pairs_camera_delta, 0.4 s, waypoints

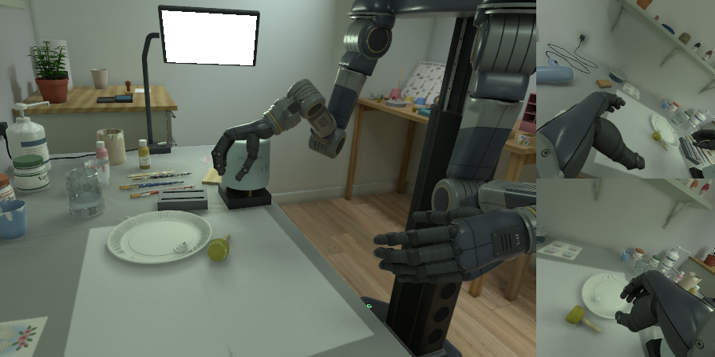R -84 -14 805, -29 95 5, -96 -29 -4, 25, tips 15 27 125, 21 66 125, 4 67 126, -12 67 122, -27 69 109. L 190 72 509, -69 5 72, 69 -24 68, 96, tips 15 12 122, 21 -105 124, 4 -107 125, -13 -106 121, -28 -104 102. Base. Camera 1196, 5 -93 -37

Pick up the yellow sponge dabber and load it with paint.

R: position x=-11 y=+114 z=-20 rotation rx=+2.5 ry=-1.5 rz=-4.7 grip=-1 thumb thumb_x=+0 thumb_y=+1 thumb_z=+0 index index_x=+0 index_y=+0 index_z=+0 middle middle_x=+0 middle_y=+0 middle_z=+0 ring ring_x=+0 ring_y=+0 ring_z=+0 little little_x=+0 little_y=+0 little_z=+0 | L: position x=+0 y=+0 z=+1 rotation rx=+0.2 ry=+0.1 rz=+0.1 thumb thumb_x=+0 thumb_y=+1 thumb_z=+0 middle middle_x=+0 middle_y=+0 middle_z=+0 little little_x=+0 little_y=+0 little_z=+0 | base forward=+0 left=+0 turn_left=+0.0
